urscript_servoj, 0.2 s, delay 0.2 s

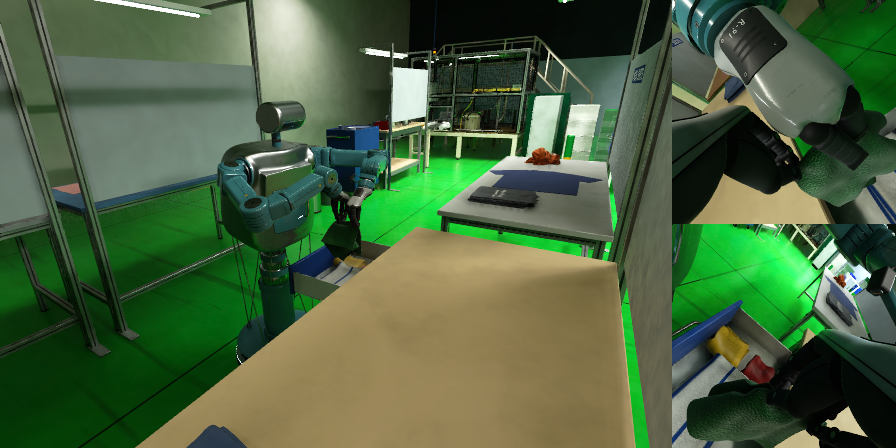R joints 83 27 -69 111 87 -71 -11, 413 6 967, 0 0 -100, -2 100 0, 2, tips 15 34 124, 21 50 125, 8 51 125. L joints 98 28 -86 97 98 -58 -16, 487 -2 966, 0 0 -100, -13 99 0, 0, tips 16 -34 124, 21 -48 125, 4 -45 124. Torso joints 255. Base. Camera 1235 -1056 1435, -59 74 -34, 79 61 -3
servoj([1.4545, 0.4716, -1.2001, 1.9425, 1.5267, -1.2453, -0.1897]) # right
rq_move(251) # right
set_thumb([0.015, 0.034, 0.124]) # right
set_index([0.021, 0.050, 0.125]) # right
set_middle([0.008, 0.051, 0.125]) # right
servoj([1.7091, 0.4854, -1.4947, 1.6970, 1.7155, -1.0068, -0.2790]) # left
rq_move(255) # left
set_thumb([0.016, -0.034, 0.124]) # left
set_index([0.021, -0.048, 0.125]) # left
set_middle([0.004, -0.045, 0.124]) # left
set_torso([0.255])
set_base([0.000, 0.000, 0.0000])

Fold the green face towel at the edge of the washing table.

servoj([1.4535, 0.4726, -1.1996, 1.9423, 1.5274, -1.2447, -0.1910]) # right
rq_move(255) # right
set_thumb([0.020, 0.073, 0.105]) # right
set_index([0.018, 0.025, 0.111]) # right
set_middle([0.005, 0.039, 0.118]) # right
servoj([1.7085, 0.4829, -1.4948, 1.6934, 1.7157, -1.0072, -0.2807]) # left
set_thumb([0.020, -0.072, 0.105]) # left
set_index([0.017, -0.022, 0.110]) # left
set_middle([0.005, -0.034, 0.117]) # left
set_base([0.002, -0.002, 0.0014])
